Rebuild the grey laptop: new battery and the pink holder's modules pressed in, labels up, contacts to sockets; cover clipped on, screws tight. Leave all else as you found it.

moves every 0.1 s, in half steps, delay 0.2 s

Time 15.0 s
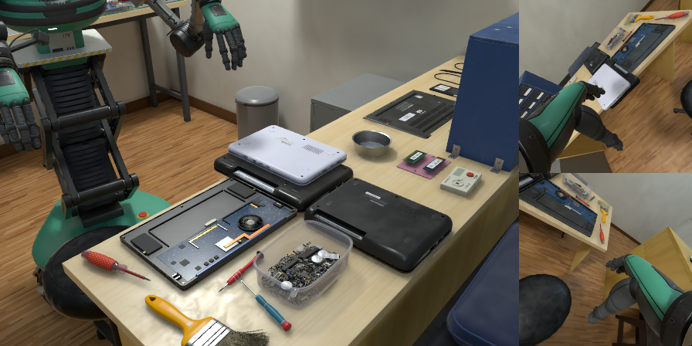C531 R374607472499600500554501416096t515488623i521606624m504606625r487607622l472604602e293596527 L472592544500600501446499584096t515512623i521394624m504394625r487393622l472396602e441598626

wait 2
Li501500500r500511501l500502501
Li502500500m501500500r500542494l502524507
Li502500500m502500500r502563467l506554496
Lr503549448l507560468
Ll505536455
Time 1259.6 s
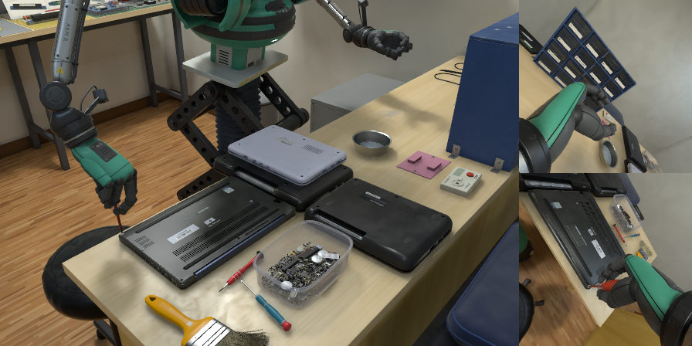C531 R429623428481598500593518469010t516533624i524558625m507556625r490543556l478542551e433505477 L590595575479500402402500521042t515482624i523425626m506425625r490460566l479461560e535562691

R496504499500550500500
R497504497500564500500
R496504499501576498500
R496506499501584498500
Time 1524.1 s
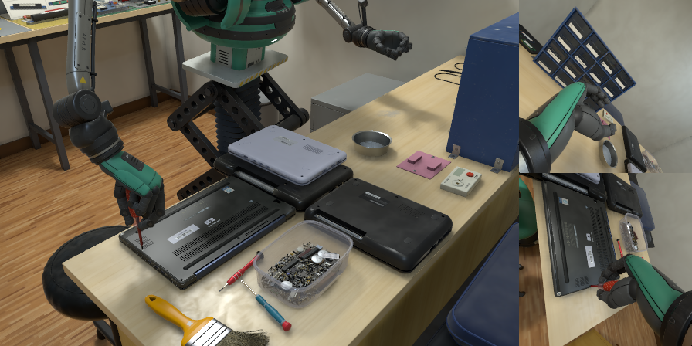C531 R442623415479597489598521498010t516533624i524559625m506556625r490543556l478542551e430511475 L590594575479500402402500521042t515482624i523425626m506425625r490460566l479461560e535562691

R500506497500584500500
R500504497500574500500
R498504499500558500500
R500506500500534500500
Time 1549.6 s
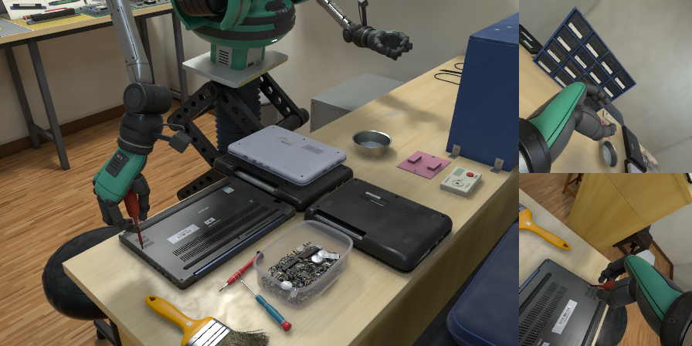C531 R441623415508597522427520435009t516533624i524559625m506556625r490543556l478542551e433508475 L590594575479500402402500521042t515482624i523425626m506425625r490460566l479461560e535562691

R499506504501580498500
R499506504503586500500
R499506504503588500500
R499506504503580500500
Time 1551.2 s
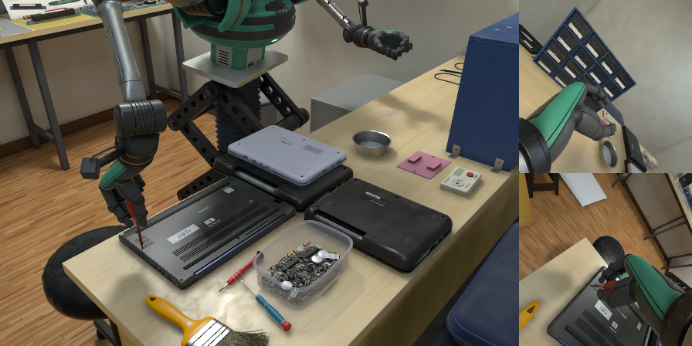C531 R442623416523597498419520555010t515533624i523559625m505556625r490543556l478542551e434519468 L590595575479500402402500521042t515482624i523425626m506425625r490460566l479461560e535562691

R502504501502588501500
R502506501503588500500
R500506500500580500500
R500506500500566500500
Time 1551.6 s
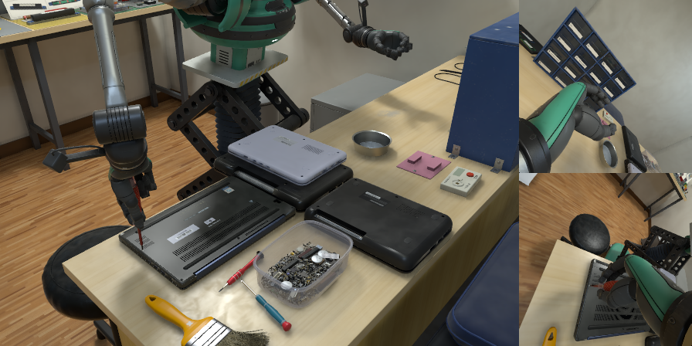C531 R442623416517597485463520591010t515533624i523559625m505556625r490543556l478542551e433522467 L590595575479500402402500521042t515482624i523425626m506425625r490460566l479461560e535562691

R500506500500546500500
R498506499500522500500
Rt501516494m501496498
hold
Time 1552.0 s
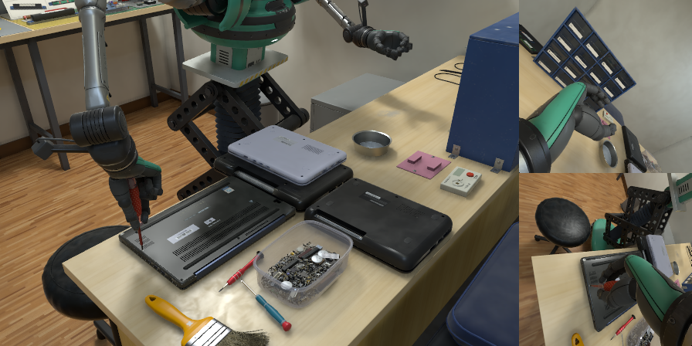C531 R442623416510597479503520598010t515533624i523559625m505556625r490543556l478542551e432523467 L590595575479500402402500521042t515482624i523425626m506425625r490460566l479461560e535562691

hold
R498504499502508501500
R498506499502524501500
R498506499500540500500
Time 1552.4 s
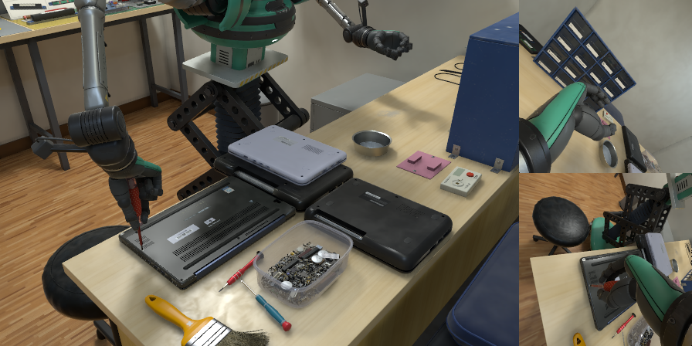C531 R442623416509597479504520598010t515533624i523559625m506557625r490543556l478542551e432523467 L590595575479500402402500521042t515482624i523425626m506425625r490460566l479461560e535562691

R498506499500554500500
R500504500500570500500
R501504498502582501500
R501506498502588501500
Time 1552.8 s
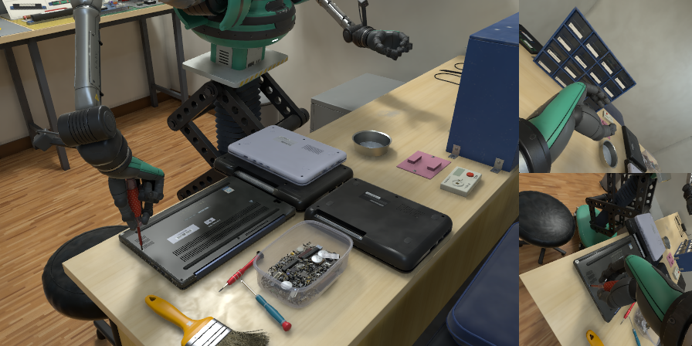C531 R442623416503597478535520592010t515533624i523559625m506557625r490543556l478542551e431522468 L590595575479500402402500521042t515482624i523425626m506425625r490460566l479461560e535562691

R500506500502588501500
R500504500500580500500
R500504500500568500500
R499504502502546501500
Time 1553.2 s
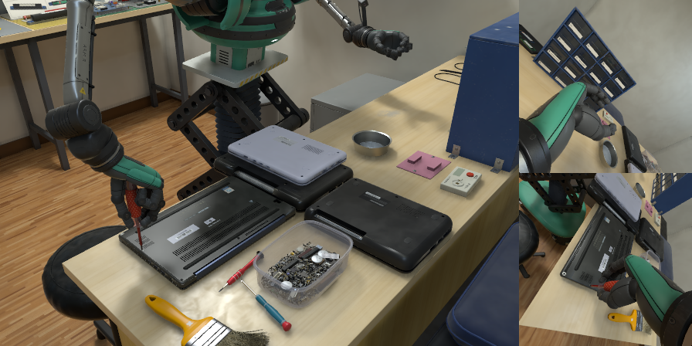C531 R442623416489597481582520554010t515533624i523559625m506557625r490543556l478542551e430518470 L590595575479500402402500521042t515482624i523425626m506425625r490460566l479461560e535562691

R499506502502522501500
hold
Ri499492498
hold
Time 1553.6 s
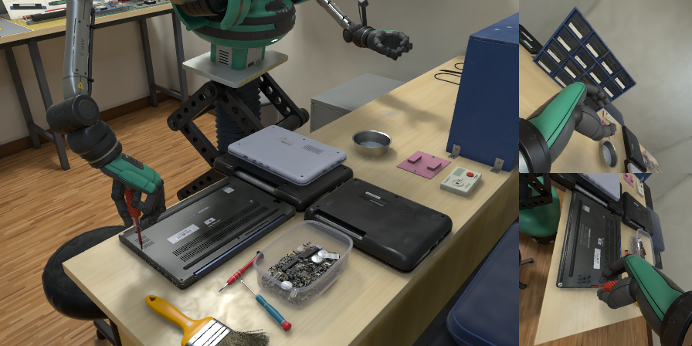C531 R442623416483597485593521530010t515533624i523559625m506557624r490543556l478542551e430515472 L590595575479500402402500521042t515482624i523425626m506425625r490460566l479461560e535562691

R499504502500508500500
R500506500500522500500
R500506497502540501500
R501506498503556500500
R500506497501568498500
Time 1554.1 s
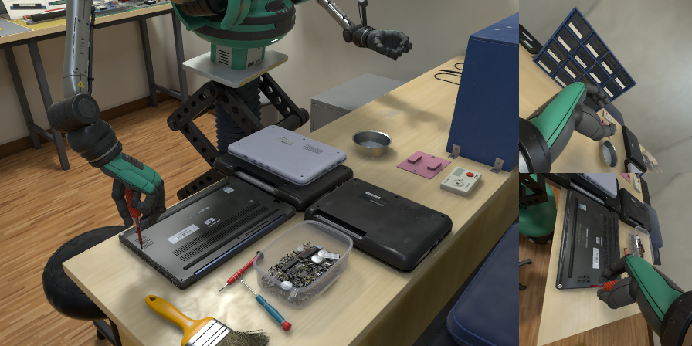C531 R442623415482597485595521523010t515533624i524559625m506557624r490543556l478542551e430514473 L590595575479500402402500521042t515482624i523425626m506425625r490460566l479461560e535562691

R500506497500580500500
R500506497502588501500
R500506497502588501500
R500504497500580500500
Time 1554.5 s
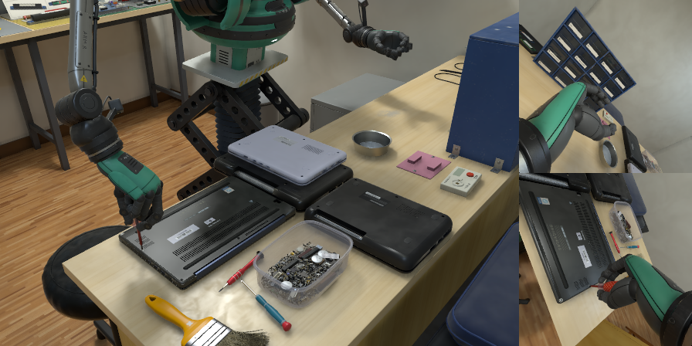C531 R442623415478597495595520477010t515532624i524558625m506556624r490543556l478542551e431509475 L590594575479500402402500521042t515482624i523425626m506425625r490460566l479461560e535562691

R500506497500568500500
R498506499500546500500
R500506500500522500500
hold
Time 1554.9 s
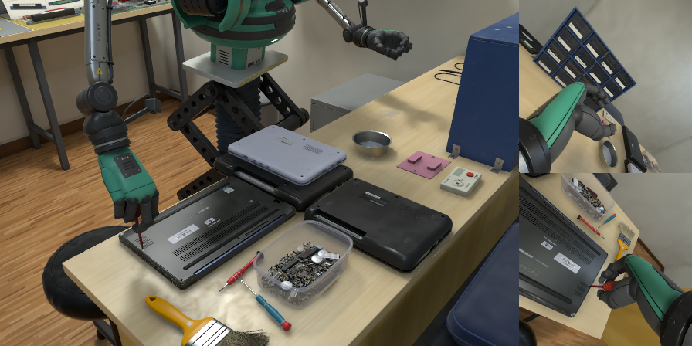C531 R442623415479597508567521429010t515532624i524558625m506556624r490543556l478542551e436504476 L590594575479500402402500521042t515482624i523425626m506425625r490460566l479461560e535562691

Rt503518495
hold
R500500500
R500488500
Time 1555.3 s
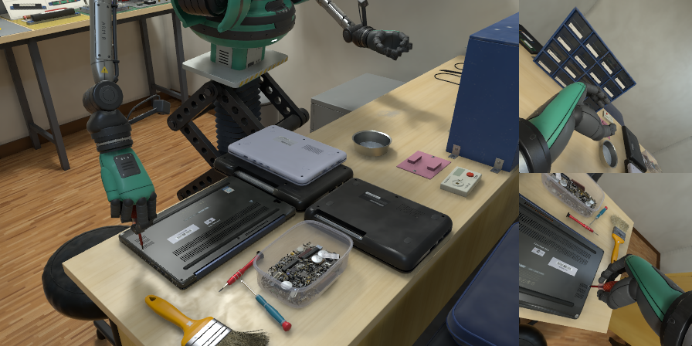C531 R442623415479597510560521423010t515532624i524558625m506556624r490543556l478542551e437504476 L590594575479500402402500521042t515482624i523425626m506425625r490460566l479461560e535562691

R502484501501476498500
R502486504498432499500
R501496506498400499500
R499500504498390499500
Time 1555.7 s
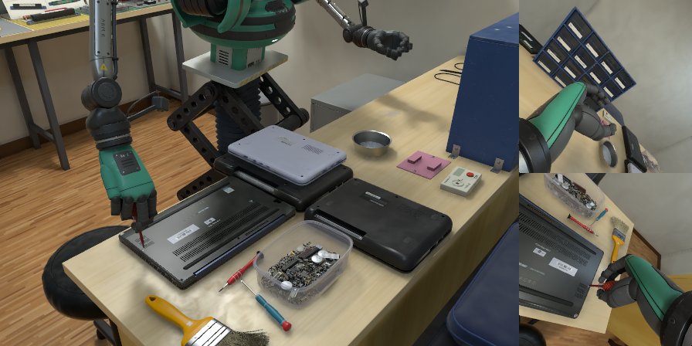C531 R443622415479597509565521427010t516533624i524559626m507557625r490543556l478542551e437503477 L590595574479500402402500521042t515482624i523425626m506425625r490460566l479461560e535562691

R499500504498388499500
R499500504498388499500
R498500506498388499500
R495500506500390500500
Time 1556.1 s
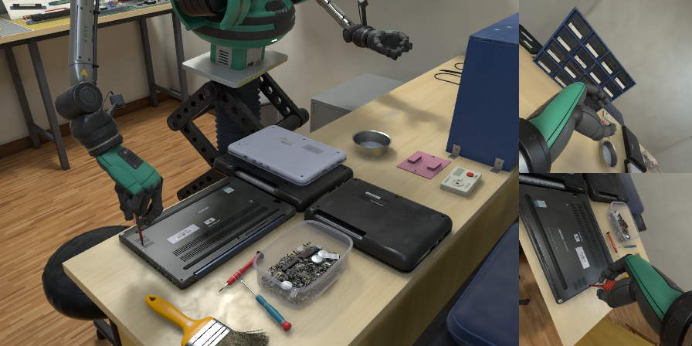C531 R443621415479597491598520492010t516533624i524559626m507557625r490543556l478542551e431509475 L590594575479500402402500521042t515482624i523425626m506425625r490460566l479461560e535562691

R495498503500390500500
R494500501500388500500
R494500501497388500500
R494500501497390500500
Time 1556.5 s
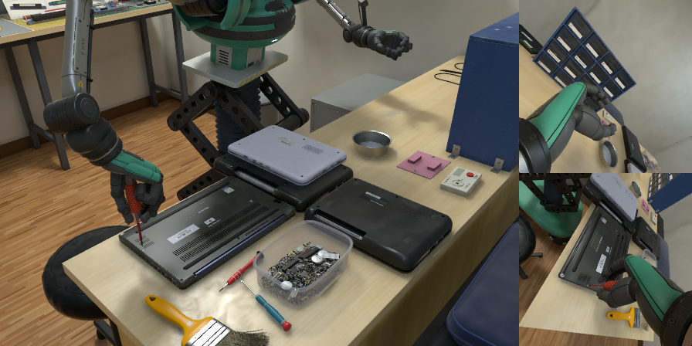C531 R442621416493597479573520565010t516533624i524559626m507557625r490543556l478542551e430517471 L590594575478500402402500522042t515482624i523425626m506425625r490460566l479461560e535562691

R494500501499390502500
R493500499499388502500
R494500498499388502500
R497500497499390502500
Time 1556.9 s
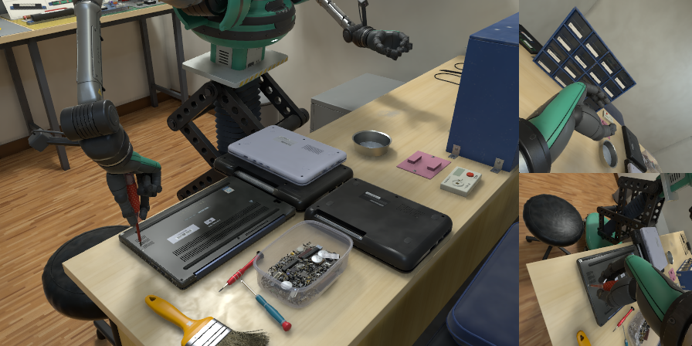C531 R442621416511597479503520598010t516533624i524559626m507557625r490543556l478542551e432521468 L590594575479500402402500521042t515482624i523425626m506425625r490460566l479461560e535562691

R498500496499390502500
R498498496499388502500
R498498496498388499500
R500500497498390499500
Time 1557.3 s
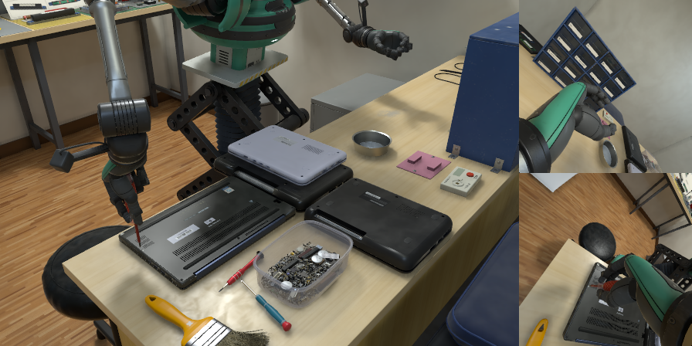C531 R441621416522597494431520569010t516533624i524559626m507557625r490543556l478542551e434519468 L590594575479500402402500521042t515482624i523425626m506425625r490460566l479461560e535562691

R501500496497390500500
R501500496497390500500
R503500497497390500500
R504500498497390500500
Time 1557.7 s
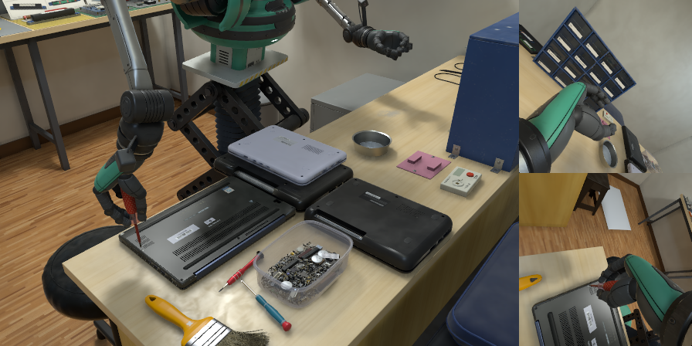C531 R441621415520597512402521497010t516533624i524559626m507557625r490543556l478542551e434513471 L590594575479500402402500521042t515482624i523425626m506425625r490460566l479461560e535562691

R503500500497414500500
R502500501498456499500
hold
hold
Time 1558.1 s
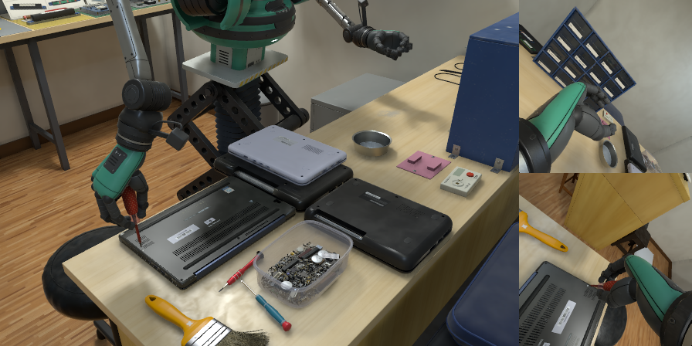C531 R441621415506597522431520431010t516533624i524559626m507557625r490543556l478542551e433507476 L590594575479500402402500521042t515482624i523425626m506425625r490460566l479461560e535562691

R501502498
R501506498
R501506498
hold
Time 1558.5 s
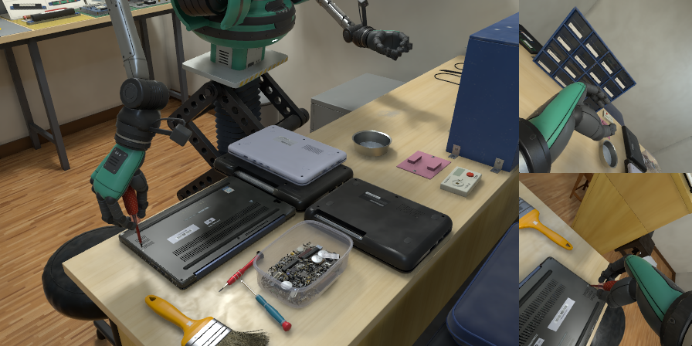C531 R441622415506597522435520427010t516533624i524559626m507557625r490543556l478542551e432506476 L590595575479500402402500521042t515482624i523425626m506425625r490460566l479461560e535562691

R500502500
R500504500
R500504500
hold
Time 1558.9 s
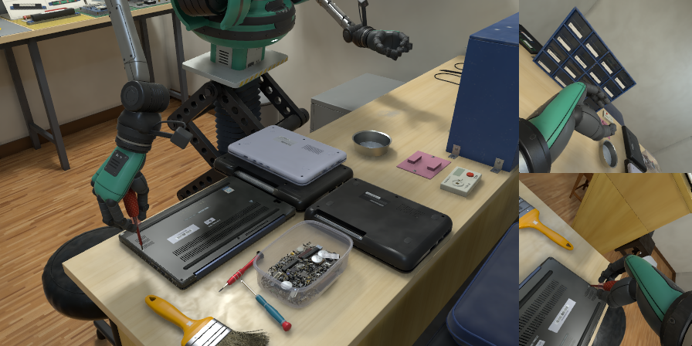C531 R441623415506597522435520427010t516533624i524559626m507557625r490543556l478542551e433507476 L590594575479500402402500521042t515482624i523425626m506425625r490460566l479461560e535562691

hold
R502500501
Rt501517494i499491497m499496499
hold
hold
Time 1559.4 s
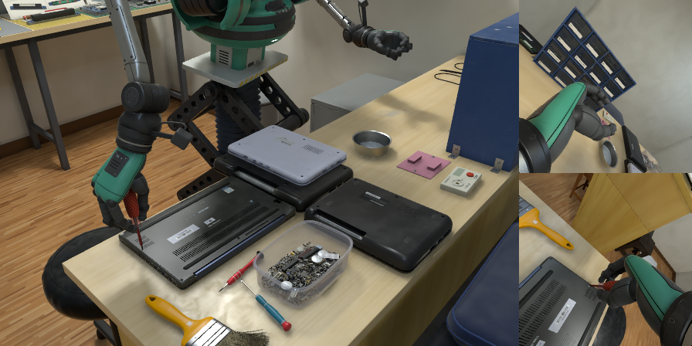C531 R441623415506597522435520427010t516533624i524559626m506557625r490543556l478542551e433507476 L590595575479500402402500521042t515482624i523425626m506425625r490460566l479461560e535562691

R502502501500508500500
R500502503500524500500
R500504503500540500500
R500504503502554501500
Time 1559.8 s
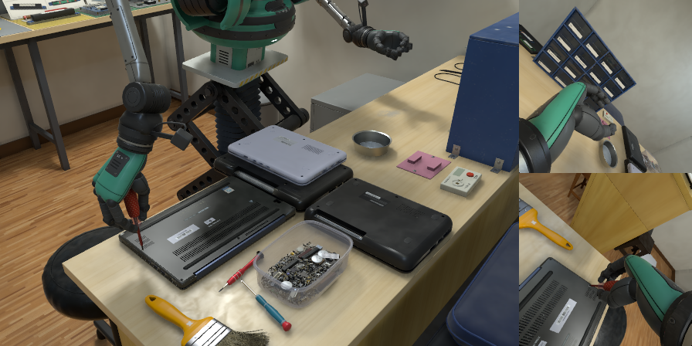C531 R441623415507597521431520430009t516533624i525559626m506557625r490543556l478542551e433507476 L590594575479500402402500521042t515482624i523425626m506425625r490460566l479461560e535562691

R499504504503568500500
R499504504503582500500
R499504504500588500500
R502506504502588501500
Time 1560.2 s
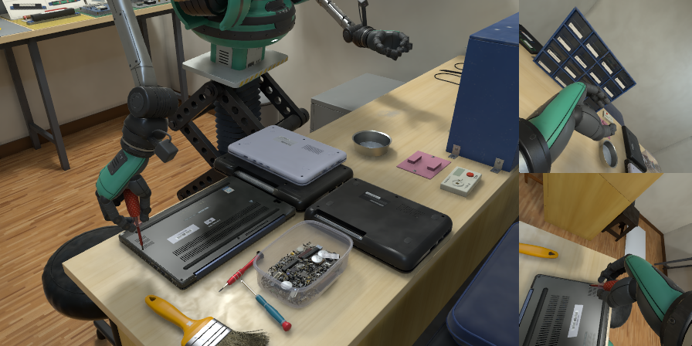C531 R441623416515597516409520465009t516534624i525559626m506557625r490543556l478542551e434510473 L590595575479500402402500521042t515482624i523425626m506425625r490460566l479461560e535562691

R502506504503580500500
R500504503501568498500
R500504503501546498500
R499504502503522500500
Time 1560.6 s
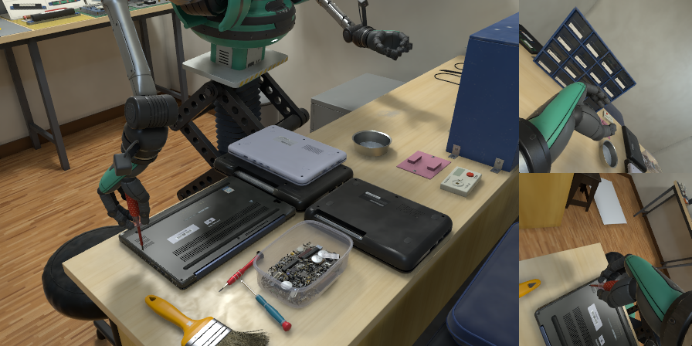C531 R442623416522598505405520523009t516533624i525559626m506557625r490543556l478542551e434516469 L590595575479500402402500521042t515482624i523425626m506425625r490460566l479461560e535562691

R500504500
R500504500500500500500
hold
hold
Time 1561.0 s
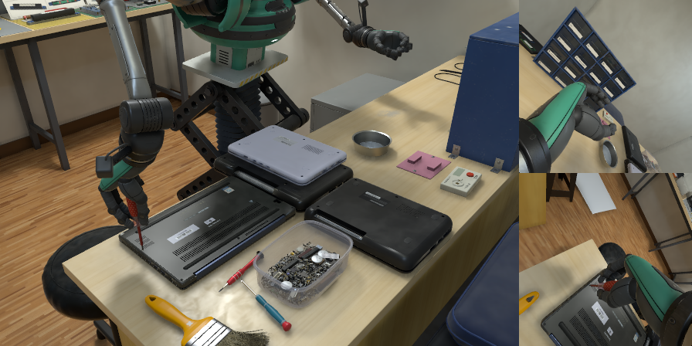C531 R442623416522597502409520537009t515533624i525559626m506557625r490543556l478542551e434518468 L590595575479500402402500521042t515482624i523425626m506425625r490460566l479461560e535562691

R500504500500508500500
R500504500500522500500
R499504502503540500500
R499506502503556500500t502516494i497490496m500496498
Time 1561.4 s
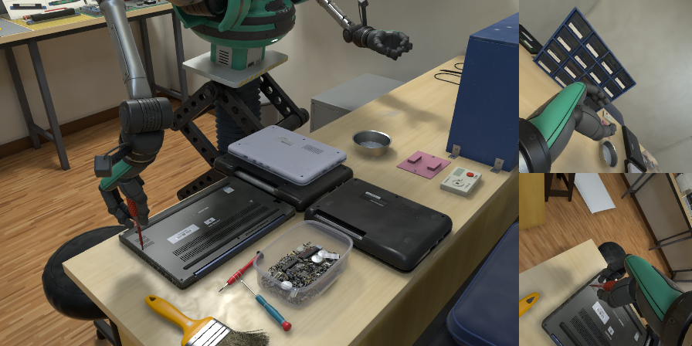C531 R442623416522598500411520541009t515533624i525559626m506557625r490543556l478542551e434517468 L590595575479500402402500521042t515482624i523425626m506425625r490460566l479461560e535562691

R502506501502570501500
R502504501500580500500
R502504501501586498500
R502504501501588498500
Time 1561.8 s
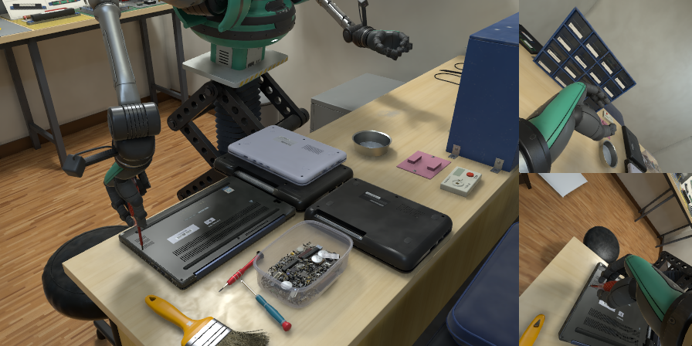C531 R442623416520598491436520574010t515533624i524558625m506556625r490543556l478542551e434521467 L590595575479500402402500521042t515482624i523425626m506425625r490460566l479461560e535562691

R501504498502580501500
R501504498502568501500
R500506500500546500500
R498504499500522500500
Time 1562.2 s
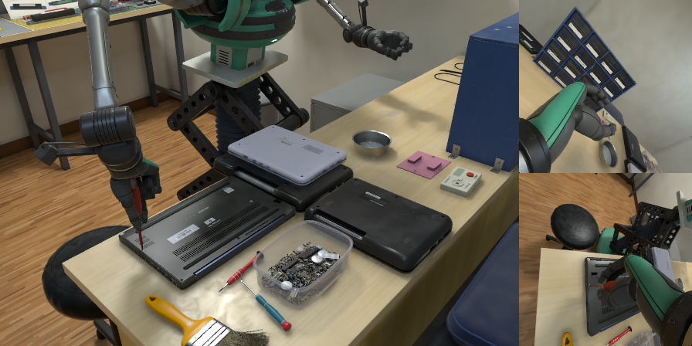C531 R442623416512598481489520597010t515533624i524558625m505556625r490543556l478542551e433523467 L590595575479500402402500521042t515482624i523425626m506425625r490460566l479461560e535562691

hold
hold
hold
R500506500500508500500
